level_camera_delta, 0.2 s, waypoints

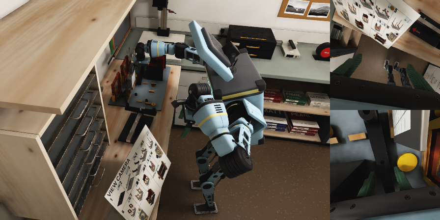R -153 1119 1651, 0 100 0, -100 0 6, 46. L 107 822 787, -26 97 -1, -4 0 100, 110. Base. Camera 1175, 2 68 73, 100 -3 0

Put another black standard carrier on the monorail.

R500516500500501500500 L500499500 B500500500
